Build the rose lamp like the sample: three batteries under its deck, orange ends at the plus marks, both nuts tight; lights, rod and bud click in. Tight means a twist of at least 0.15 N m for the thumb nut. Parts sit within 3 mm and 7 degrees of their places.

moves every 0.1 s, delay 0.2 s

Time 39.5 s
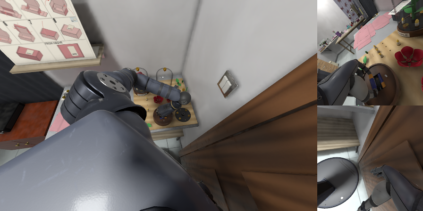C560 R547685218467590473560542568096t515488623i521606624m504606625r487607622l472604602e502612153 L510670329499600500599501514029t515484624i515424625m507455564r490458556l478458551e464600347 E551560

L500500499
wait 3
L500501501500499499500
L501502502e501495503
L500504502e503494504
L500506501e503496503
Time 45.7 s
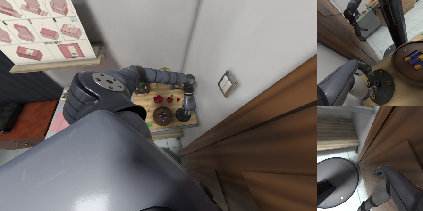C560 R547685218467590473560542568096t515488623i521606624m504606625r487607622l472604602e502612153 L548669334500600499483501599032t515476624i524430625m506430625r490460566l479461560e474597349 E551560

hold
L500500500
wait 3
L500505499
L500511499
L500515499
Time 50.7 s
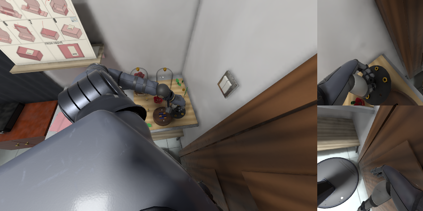C560 R547685218467590473560542568096t515488623i521606624m504606625r487607622l472604602e502612153 L532658332500600499401500483014t515468624i524439625m506440625r490458556l478458551e431591342 E551560

L479505498501463501500
L478507498500463501500
L478508497500463501500
L480510497500463501500e504531463
L481511497500463501500e508530464
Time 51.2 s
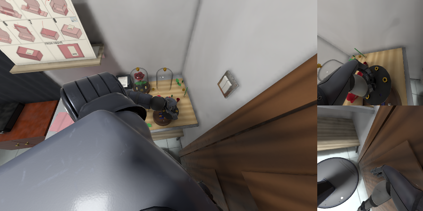C560 R547685218467590473560542568096t515488623i521606624m504606625r487607622l472604602e502612153 L520660331501600499434500424014t515468624i524439625m506440625r490458556l478458551e424602326 E551560

L484512497500467501500e511527467
L488512497500472501500e513522471
L493512498500480501500
L497511499500489501500
L499507499500495501500
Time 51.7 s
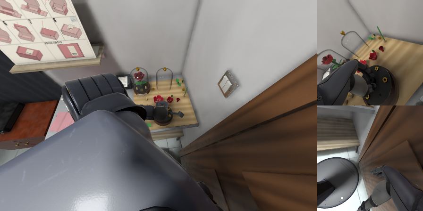C560 R547685218467590473560542568096t515488623i521606624m504606625r487607622l472604602e502612153 L511665329501600500492500400014t515468624i524439625m506440625r490458556l478458551e427616308 E551560

hold
hold
hold
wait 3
L499500501499503500500
L499501502499506500500
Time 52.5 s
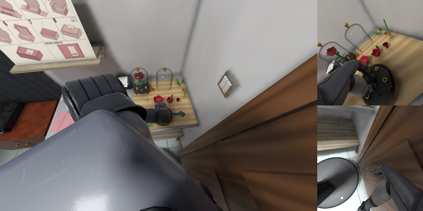C560 R547685218467590473560542568096t515488623i521606624m504606625r487607622l472604602e502612153 L510668329500600500503500400014t515468624i524439625m506440625r490458556l478458551e429619304 E551560

L499503501500505500500
L499504501
L500504500
L500504500
L500504499
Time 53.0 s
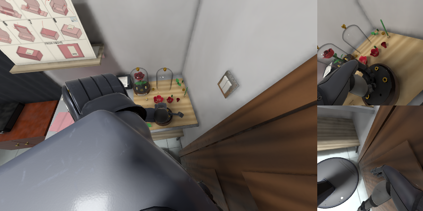C560 R547685218467590473560542568096t515488623i521606624m504606625r487607622l472604602e502612153 L509669330500600500496500400014t515468624i524439625m506440625r490458556l478458551e427617306 E551560

L500504500
L500505500t500487496i499508497m500505498r500499499
L500505500
L500504500
L500503500
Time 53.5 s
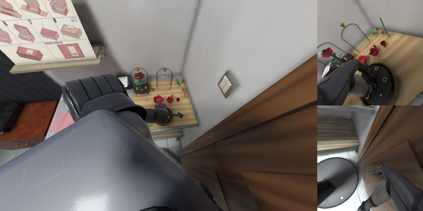C560 R547685218467590473560542568096t515488623i521606624m504606625r487607622l472604602e502612153 L509672330500600500497500400014t515468624i524439625m506440625r490458556l478458551e427617305 E551560

L500502500
L500501500
hold
hold
Lt500490497i499506498m500504498
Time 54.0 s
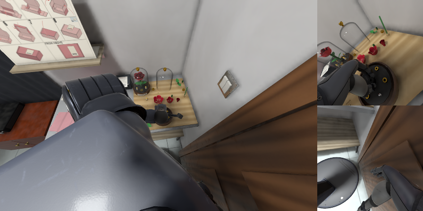C560 R547685218467590473560542568096t515488623i521606624m504606625r487607622l472604602e502612153 L509673330500600500497500400014t515468624i524439625m506440625r490457556l478458550e427617305 E551560

Lt500497499i500502499m500501499
Lt500501500i500499500m500499500
Lt500502500i500498500m500498500
Lt500503500i500497500m500497500
Lt500504500i500496500m500496500
Lt500505500i500495500m500494500r500502504l500501503
Li499496500m500495500
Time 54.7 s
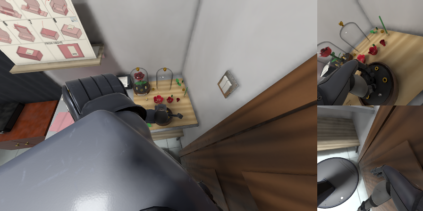C560 R547685218467590473560542568096t515488623i521606624m504606625r487607622l472604602e502612153 L509673330500600500497500400019t515471624i524437625m506437625r490457556l478458550e427617305 E551560

Lr500502507l501502506
Ll500501503
Li500499500r500500504
Lr500500502l500500502
Lr500500502
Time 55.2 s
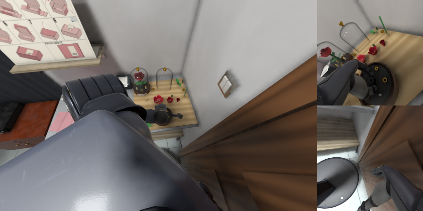C560 R547685218467590473560542568096t515488623i521606624m504606625r487607622l472604602e502612153 L509673330500600500496500400029t514475624i524432625m506431625r490460562l479461556e427617305 E551560

Lr500500502
Ll500500502
L500499500t501501500i500499500m500498500
L500492500
L502484502l501500501
L511482514500503499500e506498515
L521484529500506498500e513498525
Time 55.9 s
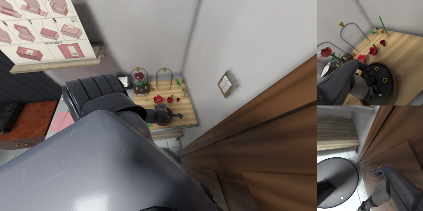C560 R547685218467590473560542568096t515488623i521606624m504606625r487607622l472604602e502612153 L509672330500600500496500400031t515476624i524430625m506430625r490459566l478461559e427617305 E551560

L529489541499508498500e519498529
L535494549499509498500e524498529
L537497551500509497500e526498528
L537499551500509497500
L537501551499510497500
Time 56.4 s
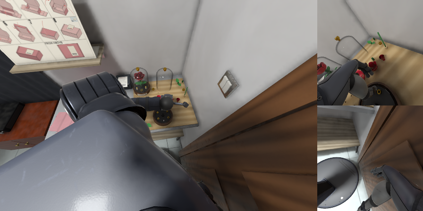C560 R547685218467590473560542568096t515488623i521606624m504606625r487607622l472604602e502612153 L522665346503600499485499401032t515476624i524430625m506429625r490459566l479461560e435616317 E551560

L537502551499510497500
L537504551500509497500
L537507550500509497500
L533510545499508497500
L528511538500507497500e532492514
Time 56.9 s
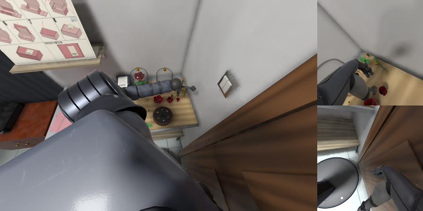C560 R547685218467590473560542568096t515488623i521606624m504606625r487607622l472604602e502612153 L542665374507600496468499405032t515476624i524430625m506429625r490459566l479461560e453615330 E551560

L518513525500505498500
L509514513500504499500
L503510504
L501503500
hold
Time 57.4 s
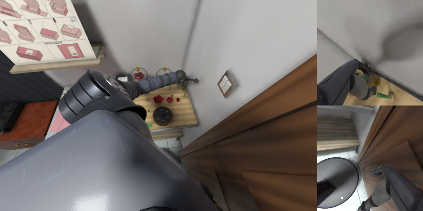C560 R547685218467590473560542568096t515488623i521606624m504606625r487607622l472604602e502612153 L555671391510599494457499410032t515476624i524430625m506429625r490459566l479461560e468612336 E551560

hold
hold
hold
hold
L500505500
L500510500501500499500
